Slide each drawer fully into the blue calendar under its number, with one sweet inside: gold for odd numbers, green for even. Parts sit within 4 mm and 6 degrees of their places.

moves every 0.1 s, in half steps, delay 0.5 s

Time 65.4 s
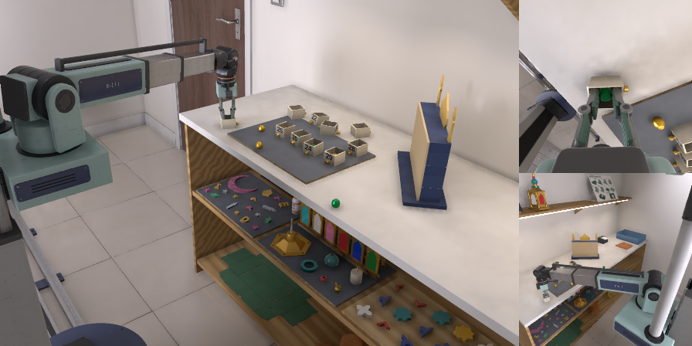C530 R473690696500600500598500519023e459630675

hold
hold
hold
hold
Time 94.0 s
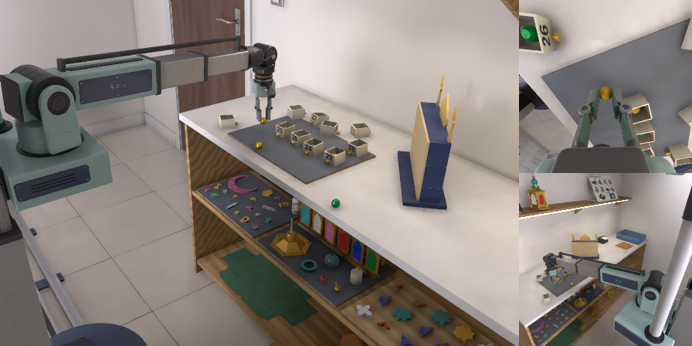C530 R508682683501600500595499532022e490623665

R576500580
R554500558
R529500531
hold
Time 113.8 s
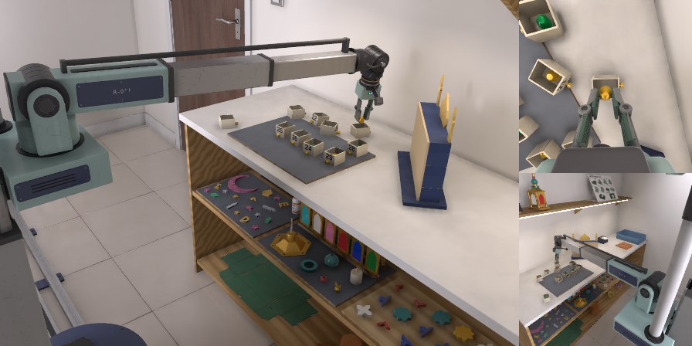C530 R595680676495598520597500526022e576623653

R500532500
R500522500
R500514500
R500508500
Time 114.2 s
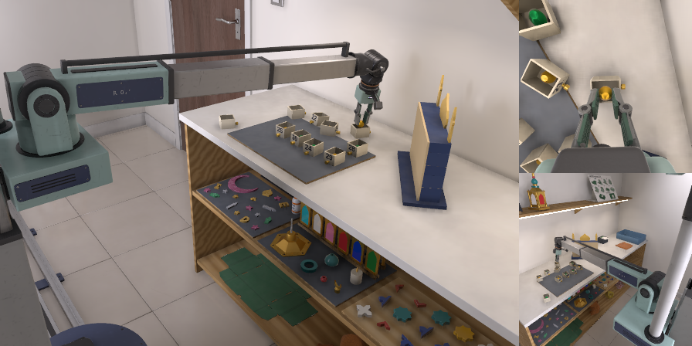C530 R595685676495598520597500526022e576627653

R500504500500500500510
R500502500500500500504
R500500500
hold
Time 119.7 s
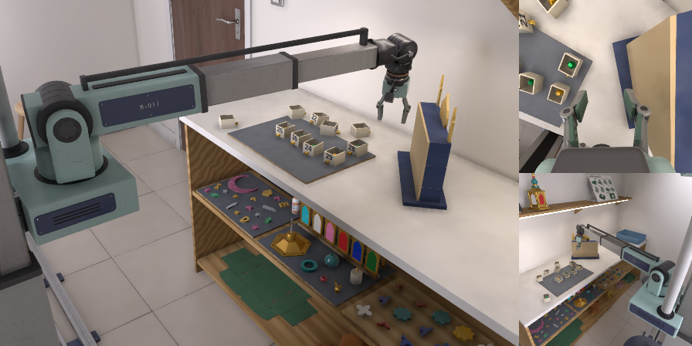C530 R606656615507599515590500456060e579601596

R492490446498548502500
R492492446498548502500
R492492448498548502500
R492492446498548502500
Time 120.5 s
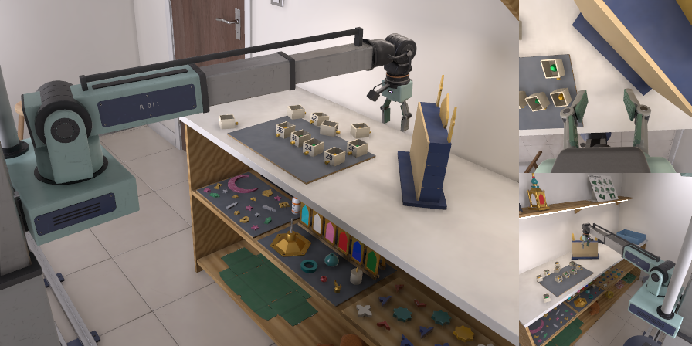C530 R603653598511599508554500416060e574598585

R494492450500546504500
R495494464498532502500
hold
hold
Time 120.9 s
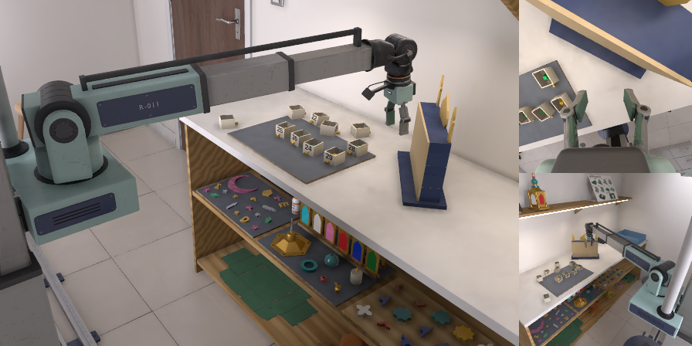C530 R602651589512599503528500404060e572597578

hold
hold
R499496482500516500500
R495492464500532502500
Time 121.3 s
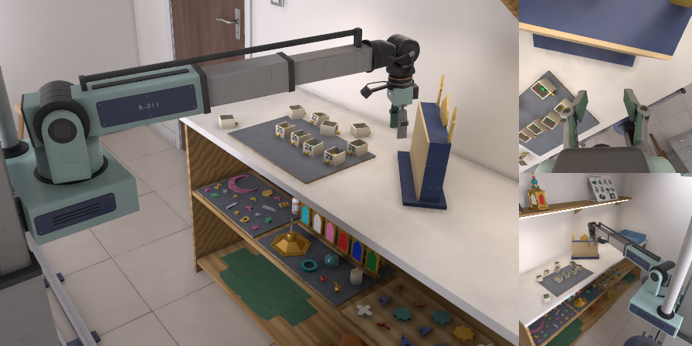C530 R601650581510599500504500400060e572595572

R494490450502544502500
R492490446502548502500
R492492446500548502500
R492492448500548504500
R492492448500548504500
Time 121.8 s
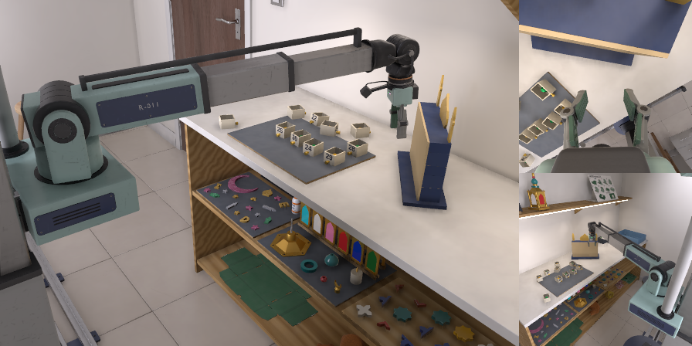C530 R601650579510599500499500400060e571595570

R494490448502548504500
R496490448502548502500
R497490452502548502500
R501492454500548502500
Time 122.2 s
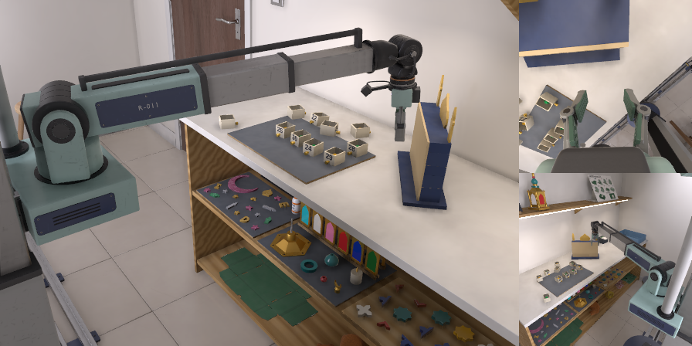C530 R599648571509600498474500403060e571594565

R505490456500548502500
R511490460502548502500
R515490464502548502500
R521490467502548502500
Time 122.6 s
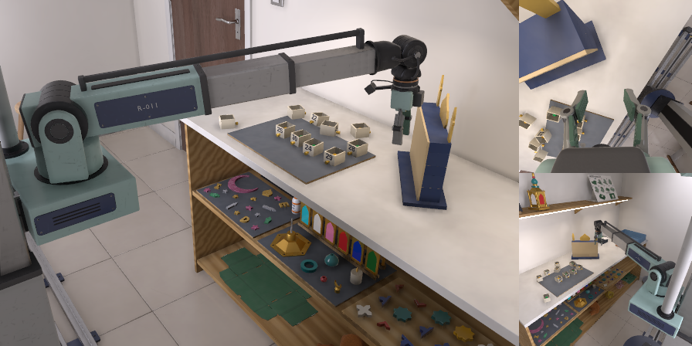C530 R598646562506600497448500415060e571592557

R525490471502548502500
R531490477502548502500
R537490481502548500500
R544492485502548500500
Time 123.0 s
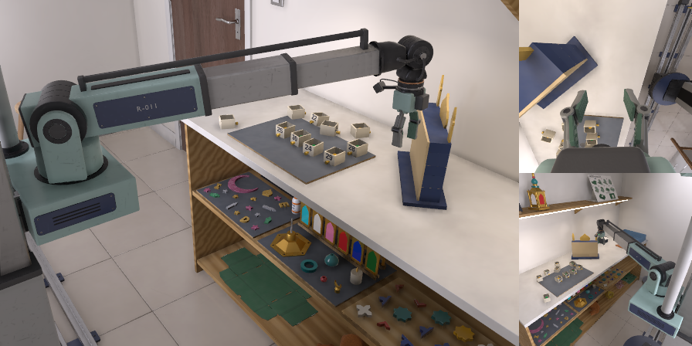C530 R599645555504600496426500433060e573591551

R550492490502548500500
R558490496504548500500
R566490502504548500500
R576490510502548500500
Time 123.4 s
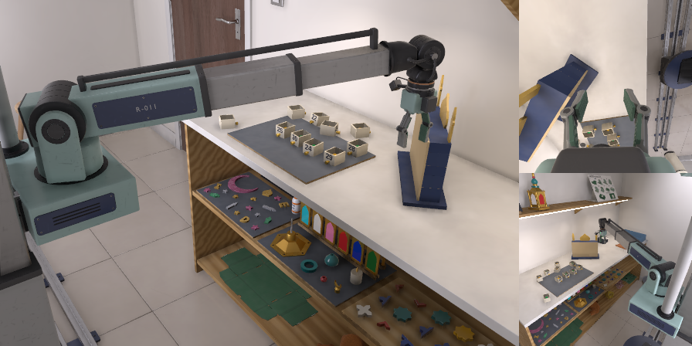C530 R604643549501600497408500461060e580589545

R580492514502546500500
R570494516502536500500
R554496512502526500500
R530496507
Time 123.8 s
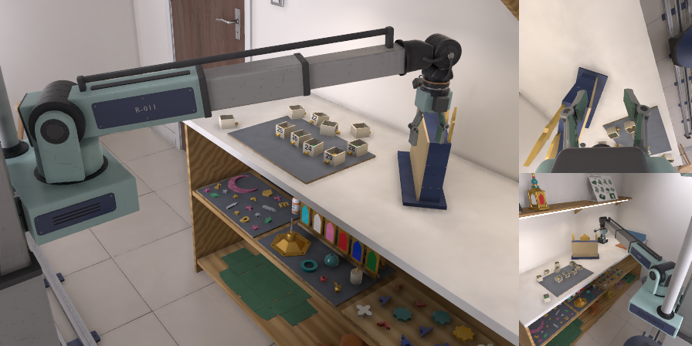C530 R613641547500600498401500489060e590587544

R514498504
R504498502500502498500
R500500500
hold
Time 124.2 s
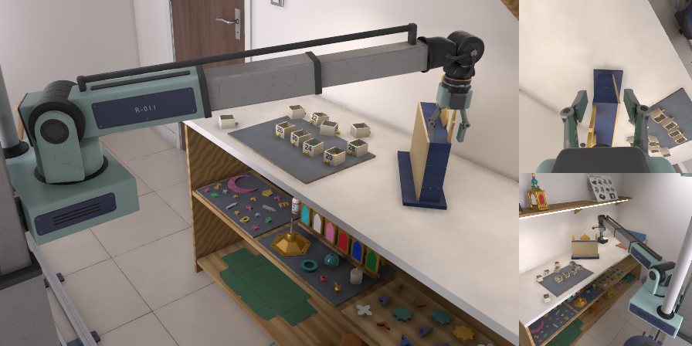C530 R624640549500600500401500512060e600586545

R500500500500500500500
R502500508
R503500524
R508498552
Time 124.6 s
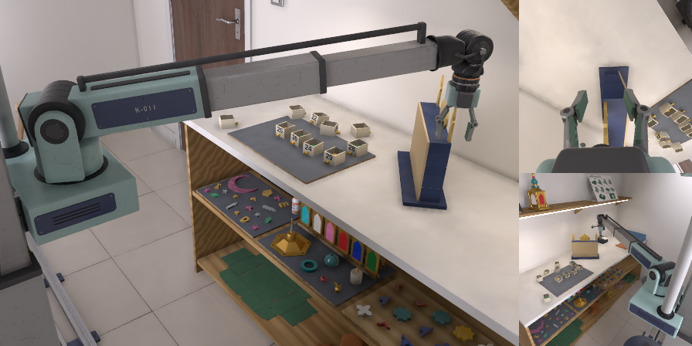C530 R628639550500600500402500518060e604585546

R515498587
R521498613
R524500627
R524502631500500500470
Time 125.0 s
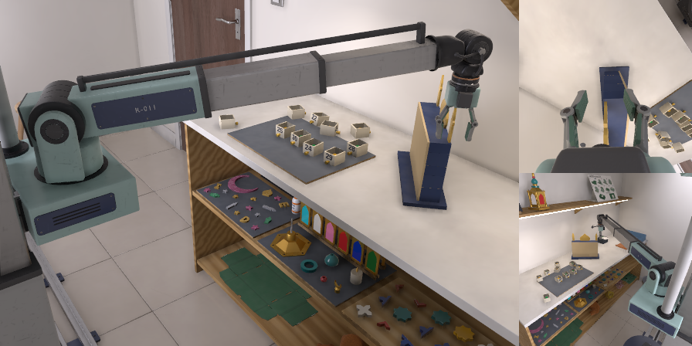C530 R628640551500600500402500518060e604586547

R522504627
R521508613
R517514593
R512518568
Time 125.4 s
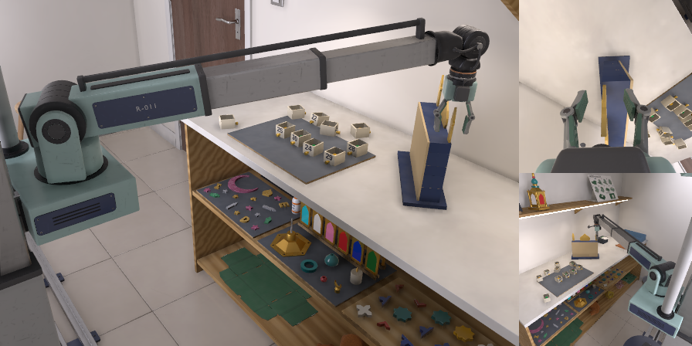C530 R631639566500600500402500518060e607585563

R507520546
R505516526
hold
hold
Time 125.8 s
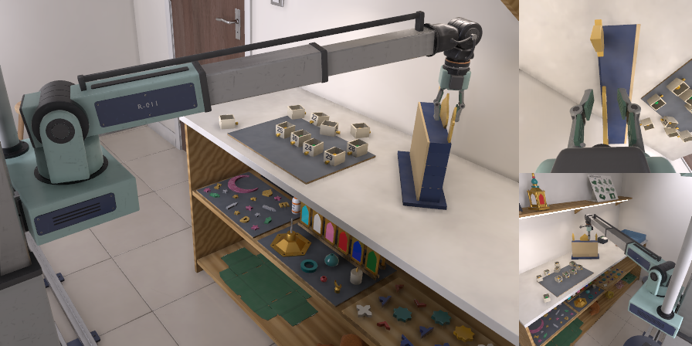C530 R635640587500600500402500518030e611586581

hold
R498500500500500500470
hold
hold
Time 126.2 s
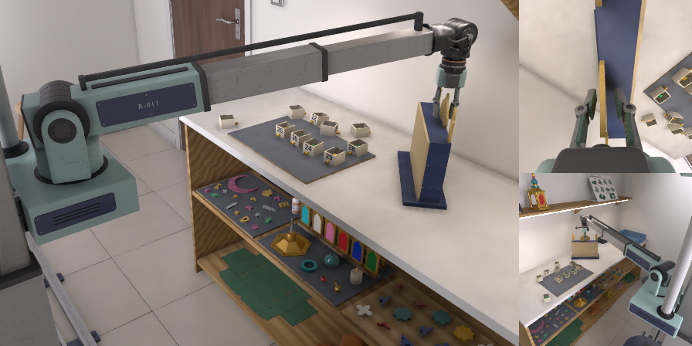C530 R636643594500600500402500518030e612588586

hold
R498500500
hold
hold
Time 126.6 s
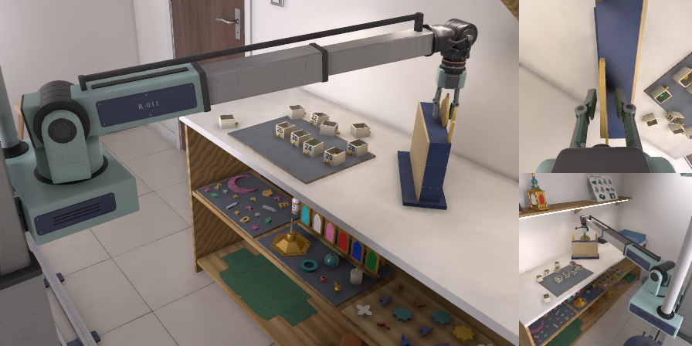C530 R636643595500600500402500518026e612589586

hold
R496490500
R496480500
R496474502500494500500
R498468506500488500500
R498470510500476500500
R494478514502468504500
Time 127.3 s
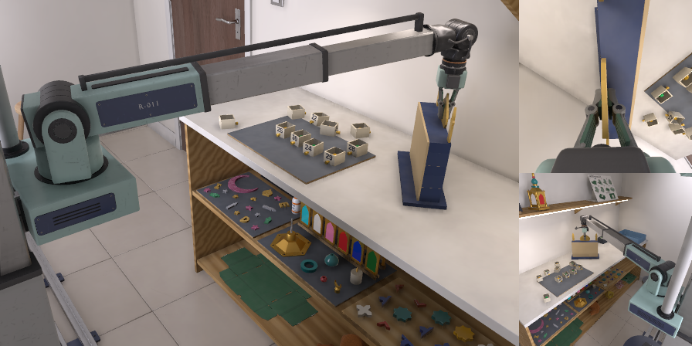C530 R636643595500600500402500518006e613589586

R495486518500460502500
R493480520500456502500
R491480520500454502500
R489480520502454504500
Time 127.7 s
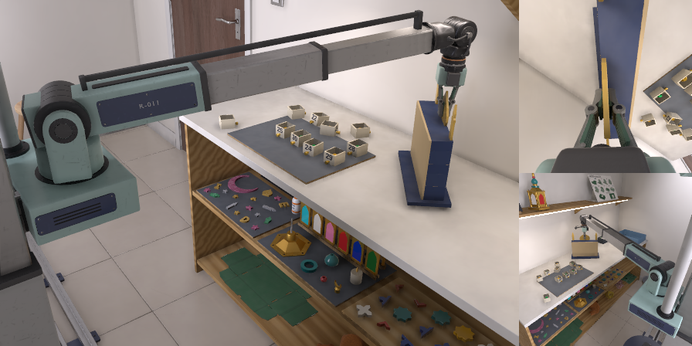C530 R636641596501600500401501512006e612586587

R489486520502456504500
R491488520500454502500
R487488520498454502500
R485488518498454502500
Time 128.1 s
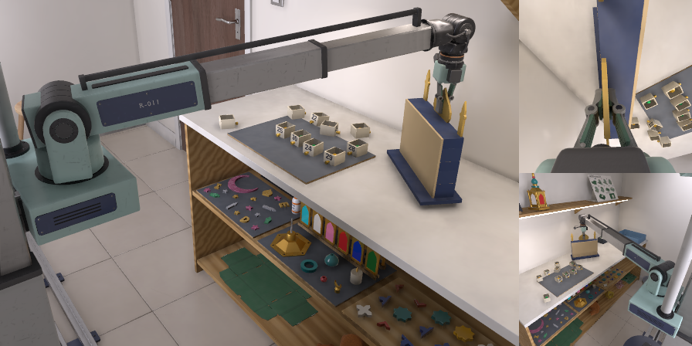C530 R636640599501600500401501489006e611586589

R485488520500454502500
R485488520500454502500
R483488518500454502500
R484488516498454502500
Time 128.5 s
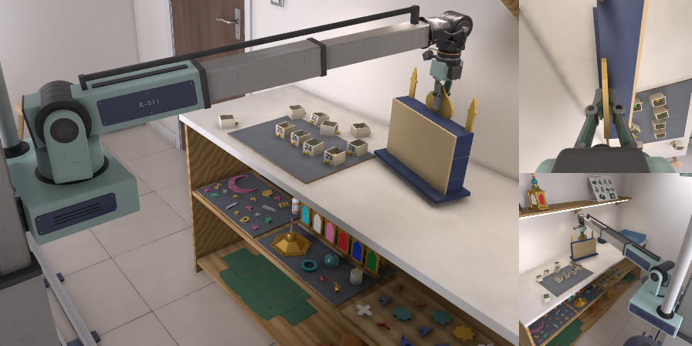C530 R634639602500600500408500462006e611585592

R482490515498454502500
R482490515498454502500
R482490513498454502500
R480488511498454502500
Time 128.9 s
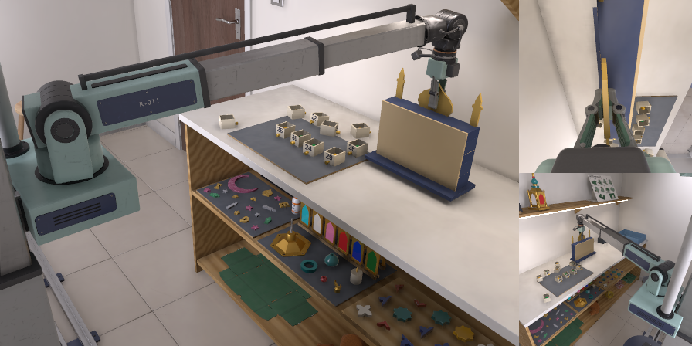C530 R632639606500600500425500434006e608585596

R480488511498454502500
R480488511498454502500
R480488511498454502500
R480488509498456500500
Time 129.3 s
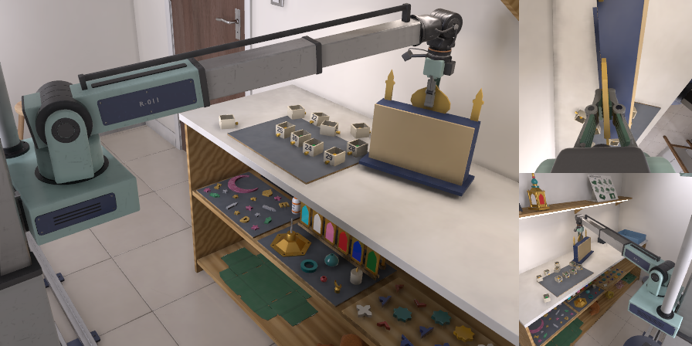C530 R629639608500600500444500417006e607585598

R484488506498470500500
R490488502498484500500
hold
hold
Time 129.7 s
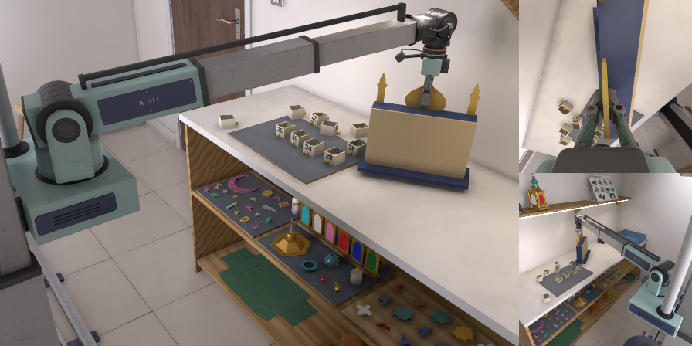C530 R626639611499600500469500405006e604585600

hold
hold
hold
R496488498
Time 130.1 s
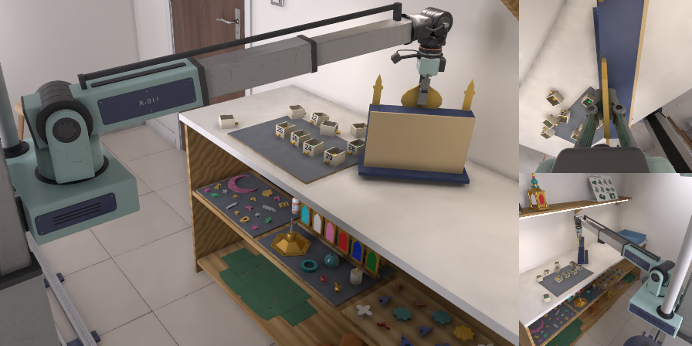C530 R624639612499600500487500401006e601585601

R496486498
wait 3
R490488502498482500500
R484488504498466500500
R480488505498456500500
R478488505498454500500
